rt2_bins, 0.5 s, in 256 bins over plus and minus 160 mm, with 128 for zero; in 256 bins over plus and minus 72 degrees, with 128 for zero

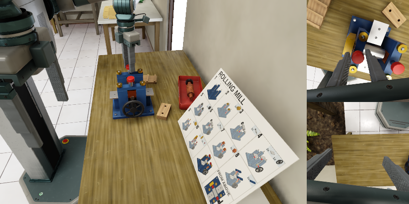R 368 -477 1139, 0 0 -100, 0 100 0, 128. L 473 5 995, 0 0 -100, 57 -82 0, 38. Base. Camera 593 -789 1424, -1 79 -62, 100 2 0

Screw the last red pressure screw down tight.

0 128 128 128 128 128 128 0 127 128 128 128 128 118 218 128 128 128
